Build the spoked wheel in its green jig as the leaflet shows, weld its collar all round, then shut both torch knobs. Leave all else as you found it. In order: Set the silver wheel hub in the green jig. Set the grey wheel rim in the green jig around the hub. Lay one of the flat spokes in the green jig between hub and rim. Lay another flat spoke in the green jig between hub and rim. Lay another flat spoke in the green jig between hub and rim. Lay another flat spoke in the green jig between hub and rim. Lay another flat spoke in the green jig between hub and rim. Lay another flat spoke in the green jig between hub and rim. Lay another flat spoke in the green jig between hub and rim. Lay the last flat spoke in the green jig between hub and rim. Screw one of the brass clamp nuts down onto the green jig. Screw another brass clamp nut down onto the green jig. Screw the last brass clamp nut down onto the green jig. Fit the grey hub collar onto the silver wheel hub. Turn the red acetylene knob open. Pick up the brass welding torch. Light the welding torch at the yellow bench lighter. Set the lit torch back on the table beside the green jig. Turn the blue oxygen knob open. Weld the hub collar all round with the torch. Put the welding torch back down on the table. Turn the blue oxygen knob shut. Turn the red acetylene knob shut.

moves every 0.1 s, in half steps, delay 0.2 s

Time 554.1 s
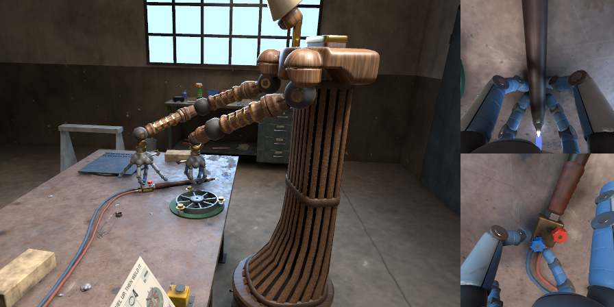C518 R374693695500600500493500400039t500471679i638500665m500529679r356500659e461588743 L450704722501600501409501541035t500530677i524494676m505475676r473505675e485596630

R503492497i506500495 Lt503476486
R503474497 Lt503476486
R503458500 Lt503476486
R503454500 Lt503476486
R503460500e493482502 Lt503476486
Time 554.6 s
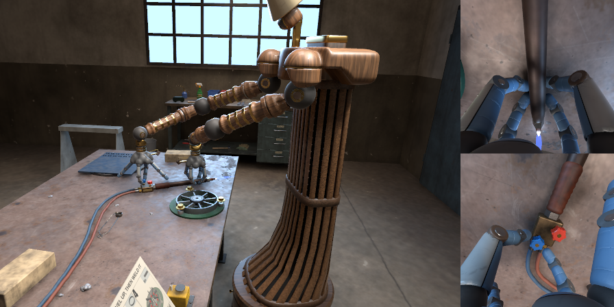C518 R374691695500600500493500400039t500471679i645500659m500529679r354500658e461587744 L450704722501600501409501541035t500530677i524494676m505475676r473505675e485596630

R504478498e493486496 Lt503476486
R503492497 Lt503476486
Lt503476486
Lt503476486
Rt500498501i501500499m500502501 Lt503476486
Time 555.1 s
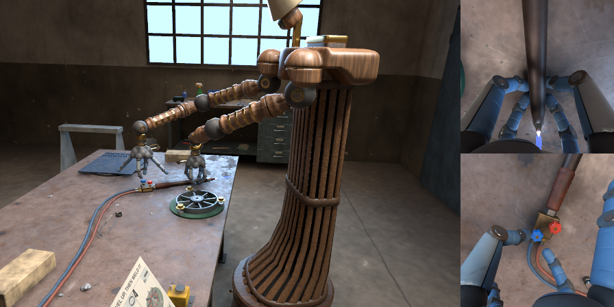C518 R374684695500600500493500400039t500471679i645500659m500529679r354500658e460583747 L450704722501600501409501541035t500530677i524494676m505475676r473505675e485596630

Rt500484505i494500504m500516505r506500505 Lt503476486
Rt500460507i482500512m500544507r519500513 Lt503476486
Rt500442503i473500516m500566502r528500517 Lt503476486
Rt500440496i479500511m500564495r529500515 Lt503476486
Ri486500505r519500509 Lt503476486
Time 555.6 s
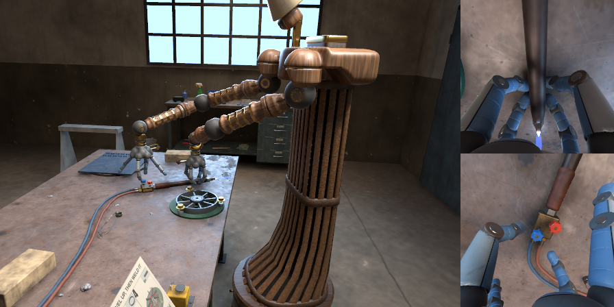C518 R374684695500600500493500400093t500443686i631500670m500556686r366500667e460583746 L450704722501600501409501541035t500530677i524494676m505475676r473505675e485596630

Rt500478494i492500502 Lt503476486
Rt500490497 Lt503476486
Lt503476486
Rt500499500 Lt503476486
R506496500500502500500t500510500i495500500m500497499r504500500 Lt503476486
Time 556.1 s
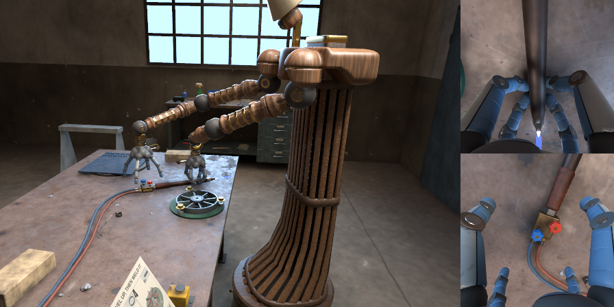C518 R374684695500600500493500400195t500389679i611500678m500609679r390500679e460583746 L450704722501600501409501541035t500530677i524494676m505475676r473505675e485596630

R510496501500512500500t500514500i490500500m500491500r510500500 Lt503476486
R514498502500524500500i487500500m500488500r512500500 Lt503476486
R519500503500538500500t500508500i488500500m500488500r511500500 Lt503476486
R523498504502546501500t500505500i488500500m500489500r511500500 Lt503476486
R526498504502550501500t500505500i488500500m500489500r511500500 Lt503476486
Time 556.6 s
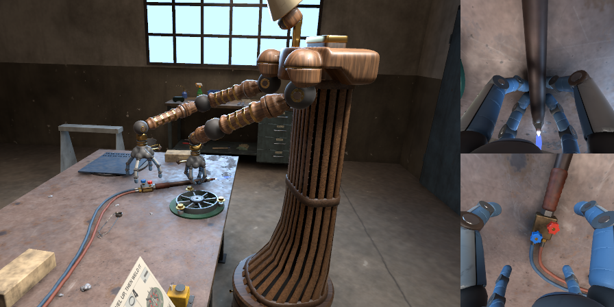C518 R376684696500600500480500402176t500402679i598500679m500598679r401500679e461584748 L450704722501600501409501541035t500530677i524494676m505475676r473505675e485596630

R527498502500550500500t500505500i488500500m500489500r512500500e512512513 Lt503476486
R527500505498550499500t500506500i488500500m500489500r512500500e509508513 Lt503476486
R526498504498550499500t500508500i488500500m500489500r512500500 Lt503476486
R526498504500550500500t500508500i488500500m500488500r512500500 Lt503476486
R526498504500548500500t500509500i488500500m500488500r512500500 Lt503476486
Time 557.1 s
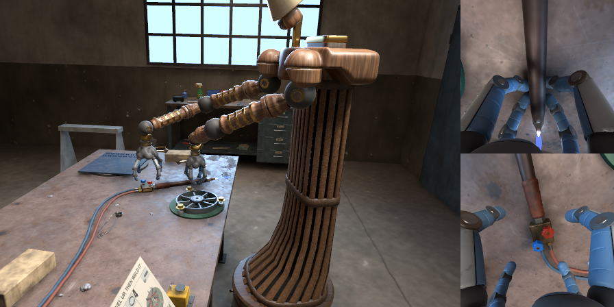C518 R382684697500600500436500423151t500411679i580500679m500581679r418500679e465586754 L450704722501600501409501541035t500530677i524494676m505475676r473505675e485596630

R526500504500548500500t500509500i488500500m500488500r512500500 Lt503476486
R526500504501550498500t500509500i488500500m500488500r512500500e512512508 Lt503476486
R527498505501550498500t500509500i488500500m500488500r512500500e513512509 Lt503476486
R526498504500550500500t500510500i488500500m500488500r512500500e515516510 Lt503476486
R526500504500550500500t500511500i488500500m500488500r512500500e516520509 Lt503476486
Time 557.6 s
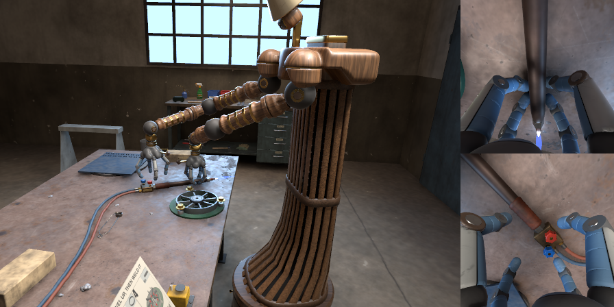C518 R389684699500600500408500462119t500425679i563500679m500564679r436500679e470591759 L450704722501600501409501541035t500530677i524494676m505475676r473505675e485596630

R526502504500550500500t500512500i490500500m500489500r511500500e518520507 Lt503476486
R526502504500550500500t500512500i495500500m500494500r505500500e518520507 Lt503476486
R527506505500550500500t500512500i497500500m500496500r504500500 Lt503476486
R526514504500548500500t500505500 Lt503476486
R521520503500542500500t500507497i486500496m500486496r514500496 Lt503476486
